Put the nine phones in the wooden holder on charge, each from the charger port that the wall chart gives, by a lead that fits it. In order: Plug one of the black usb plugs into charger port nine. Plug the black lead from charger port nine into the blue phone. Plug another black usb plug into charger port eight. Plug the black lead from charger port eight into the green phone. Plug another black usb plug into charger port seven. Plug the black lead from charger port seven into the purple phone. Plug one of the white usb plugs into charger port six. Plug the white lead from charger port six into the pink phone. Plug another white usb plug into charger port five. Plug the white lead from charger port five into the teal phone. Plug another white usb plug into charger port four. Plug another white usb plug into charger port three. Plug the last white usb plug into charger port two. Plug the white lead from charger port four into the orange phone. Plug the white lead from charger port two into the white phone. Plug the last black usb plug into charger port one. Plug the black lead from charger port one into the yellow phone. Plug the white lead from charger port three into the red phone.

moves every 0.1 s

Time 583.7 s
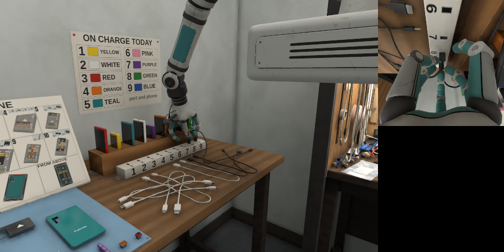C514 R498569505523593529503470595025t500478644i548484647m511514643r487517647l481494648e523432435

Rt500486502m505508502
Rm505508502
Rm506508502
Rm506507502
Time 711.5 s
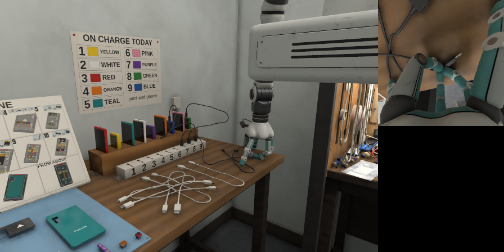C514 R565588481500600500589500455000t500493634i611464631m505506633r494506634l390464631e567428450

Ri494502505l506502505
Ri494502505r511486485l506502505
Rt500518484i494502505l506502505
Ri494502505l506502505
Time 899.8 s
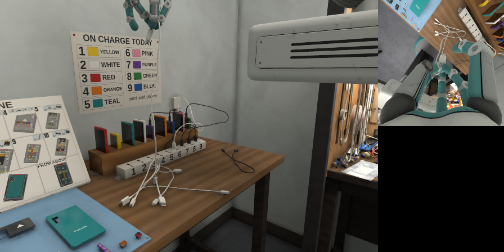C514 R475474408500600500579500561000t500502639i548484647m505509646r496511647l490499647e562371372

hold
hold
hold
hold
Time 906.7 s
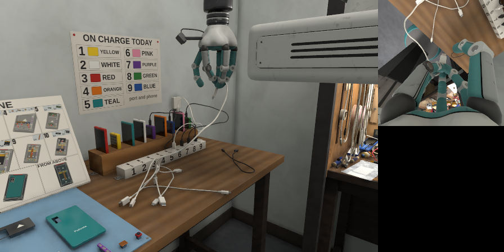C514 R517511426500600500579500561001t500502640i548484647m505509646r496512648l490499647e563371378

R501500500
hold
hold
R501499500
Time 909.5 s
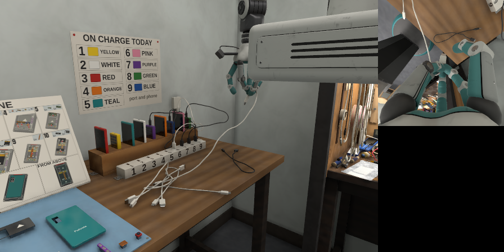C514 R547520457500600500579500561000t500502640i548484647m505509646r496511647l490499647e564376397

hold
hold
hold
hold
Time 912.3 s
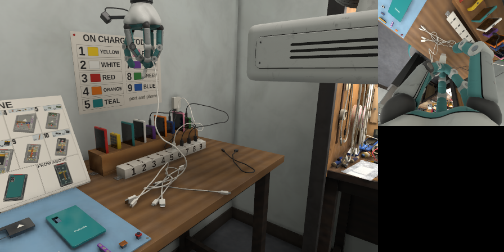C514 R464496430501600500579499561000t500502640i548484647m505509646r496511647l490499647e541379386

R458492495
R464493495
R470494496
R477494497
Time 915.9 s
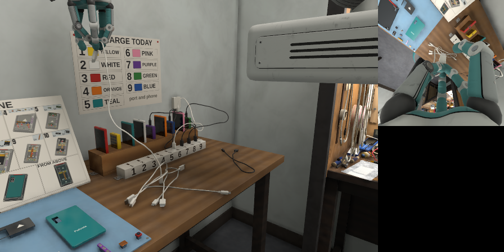C514 R435486419500600500579500561001t500503640i548484647m505509646r496511648l490499647e526386386

R471523477
R471523477
R472524477
R472524477
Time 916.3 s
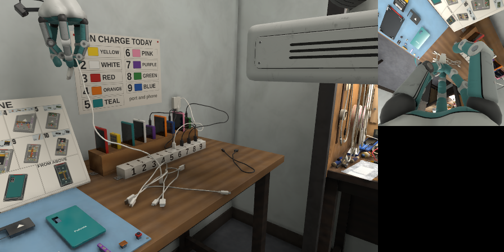C514 R422497410500600500579500561000t500502640i548484647m505509646r496511647l490499647e515395384

R472524477
R473524477
R476522479
R478520481
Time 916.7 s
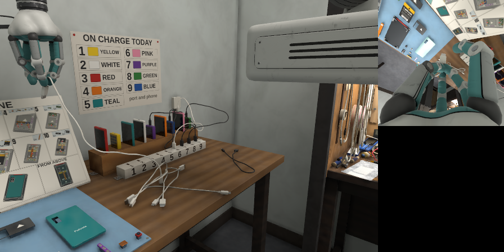C514 R410507400500600500579499561001t500502640i548484647m505509646r496511648l490499647e504406382

R481517483
R484516485
R485515486
R486514486
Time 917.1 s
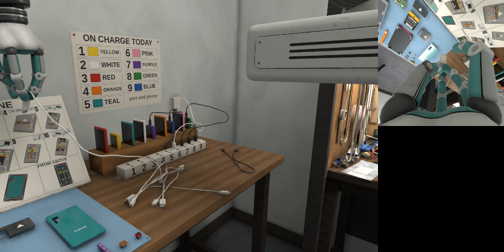C514 R402515394500600500579500561001t500502640i548484647m505509646r496512648l490499647e497415379

R488512488
R490511490
R491510491
R491508491
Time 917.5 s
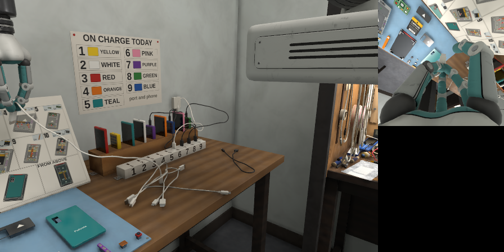C514 R397520389500600500579500561000t500502640i548484647m505509646r496511648l490499647e493423377

R495505494
hold
R502498500
hold
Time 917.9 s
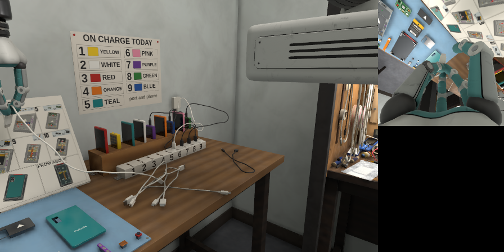C514 R395521388500600500579500561001t500503640i548484647m505509646r496512648l490499647e492425377

hold
hold
hold
hold
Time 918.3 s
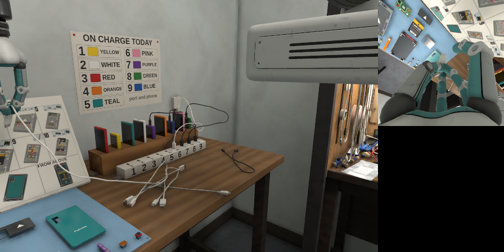C514 R395521388500600500579500561000t500502640i548484647m505509646r496511648l490499648e492425377

hold
R503498501
R509495505
R518491510
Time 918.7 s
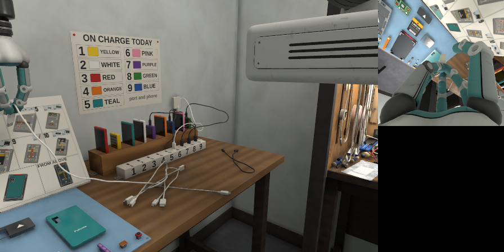C514 R397520390500600500579500561001t500502640i548484647m505509646r496512648l490499647e493423377

R528486516
R535482521
R542479525
R546479528
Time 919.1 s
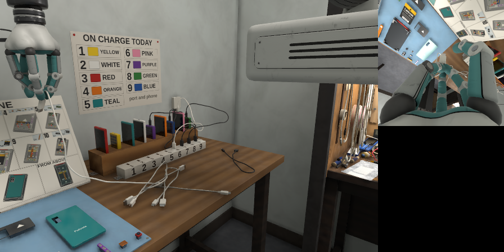C514 R413513399499600500579501561001t500502640i548484647m505509646r496512648l490499647e502408380

R548479529
R548479528
R548480528
R549482528
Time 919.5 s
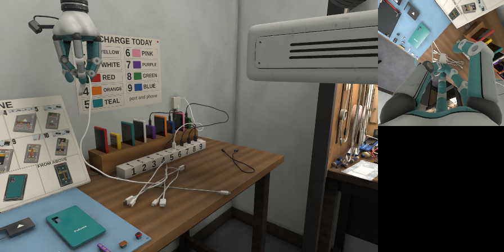C514 R433505411499600500579501561000t500502640i548484647m505509646r496511648l490499647e517393384

R549483529
R549483529
R549483529
R548484529
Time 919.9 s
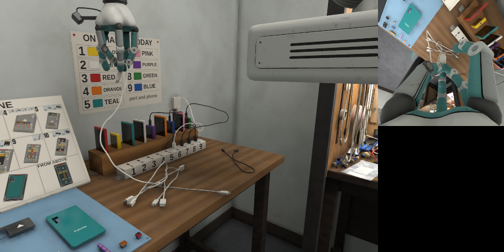C514 R454498423499600500579501561001t500503640i548484647m505509646r496512648l490499647e532383386

R544486528
R540488526
R535491523
R530493520
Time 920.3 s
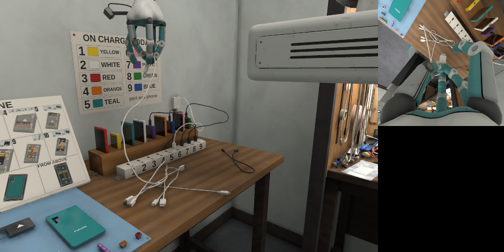C514 R470494433499600500579501561000t500502640i548484647m505509646r496511648l490499648e543378386

R525494517
R521494514
R513488508
R505482502
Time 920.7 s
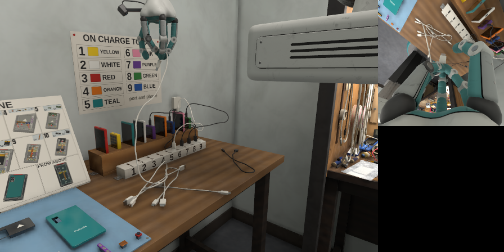C514 R477490438499600500579500561001t500502640i548484647m505509646r496511648l490499647e548376386

R501480499
R500480498
R500482498
R499483498
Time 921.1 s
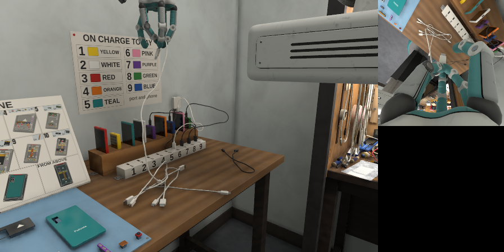C514 R476482437500600500579500561001t500502640i548484647m505509646r496511648l490499647e550375384

R498483497
R498483496
R498485495
R498485495
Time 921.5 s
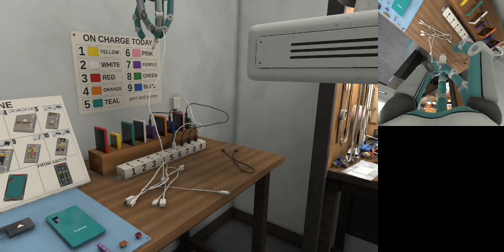C514 R474476435500600500579500561000t500502640i548484647m505509646r496511648l490499647e552374382

R498485496
R498485496
R498486496
R499487496
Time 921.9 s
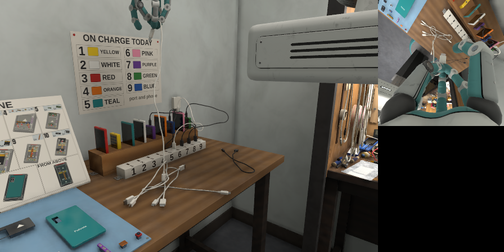C514 R473470434500600500579500561001t500503640i548484647m505509646r496512648l490499647e553374381

R500492497
R501496499
hold
hold
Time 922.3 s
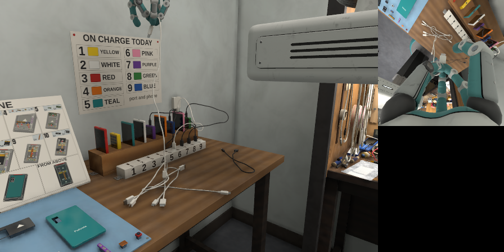C514 R472468433500600500579500561000t500502640i548484647m505509646r496511648l490499648e553373380

hold
hold
hold
hold
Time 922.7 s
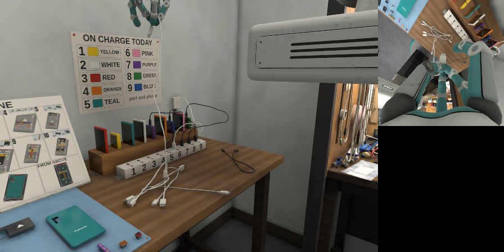C514 R472468433500600500579500561001t500502640i548484647m505509646r496511648l490499648e553373380

hold
hold
hold
hold
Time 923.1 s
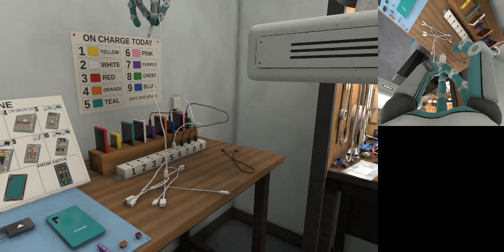C514 R472468433500600500579500561001t500502640i548484647m505509646r496512648l490499648e553373380

hold
hold
hold
hold
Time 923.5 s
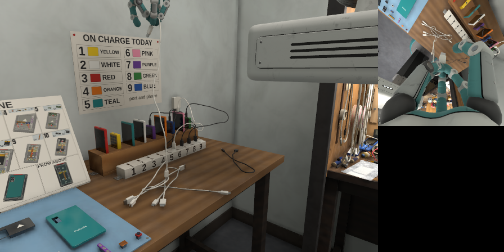C514 R472468433500600500579500561001t500502640i548484647m506509646r496512648l490499648e553373380

hold
hold
hold
R507498500500496500500
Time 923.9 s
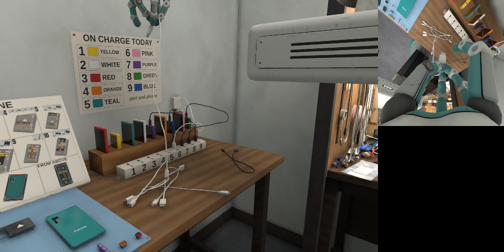C514 R472468433500600500579500561001t500503640i548484647m506509646r496512648l490499648e553373380

R513496499500491500500
R524492498500484500500
R533490497500477500500
R542492497500470500500
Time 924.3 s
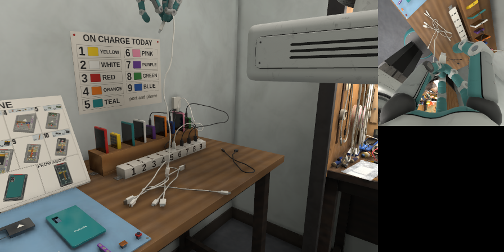C514 R483466432500600500559500581001t500502640i548484647m506509646r496512648l490499648e560372376

R547495497500466500500
R545498497500468500500
R539501497500472499500
R532503498500476499500
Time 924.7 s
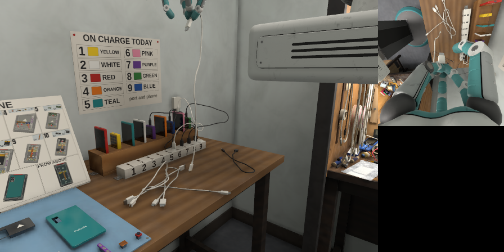C514 R501465430499600500518500598001t500502640i548484647m506509646r496513648l490499648e573370368

R527503499500481499500
R524505501500489499500
R523508503
R520511506
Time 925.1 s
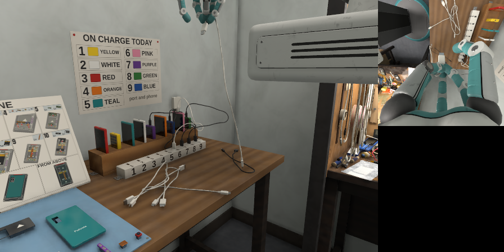C514 R511468431500600500504500600002t500503640i548484647m506509646r496513648l490499648e577370363

R517514509
R513515513
R510516517
R509517522500500500500
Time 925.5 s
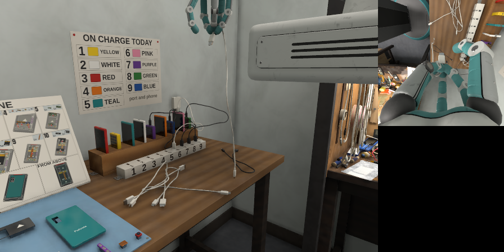C514 R516475437500600500504500600001t500502640i548484647m506509646r496513648l490499648e575370365

R510518528
R511520535
R512523539
R511526540
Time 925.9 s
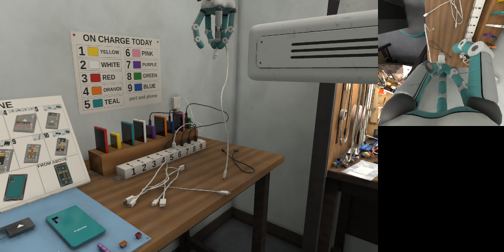C514 R520485452500600499504501600002t500502640i548484647m506509646r496513648l490499648e568371376

R510527539
R507530537r505483491
R504533534r505484491
R502535532r505485491
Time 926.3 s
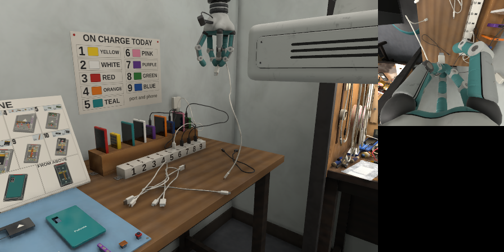C514 R522498467500600499504501600002t500502640i548484647m506509646r496513648l490499648e561375392

R501534530
R501528525r506486492
R501520517
R501510508
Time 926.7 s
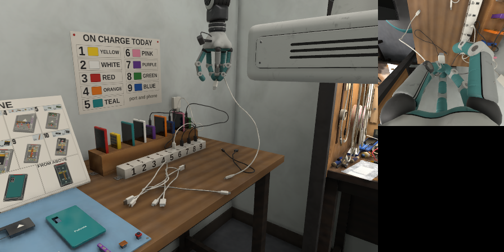C514 R523510477500600500504500600002t500502640i548484647m506509646r496513648l490499648e556381406

hold
Rr506487492
R501499499
hold
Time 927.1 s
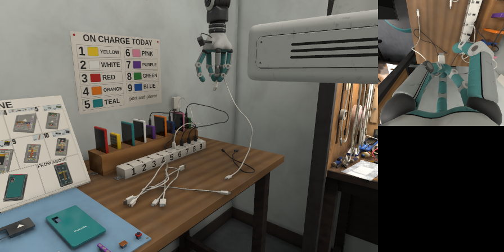C514 R523510477500600500504500600002t500503640i548484647m506509646r497514648l490499648e555381406

hold
hold
hold
hold
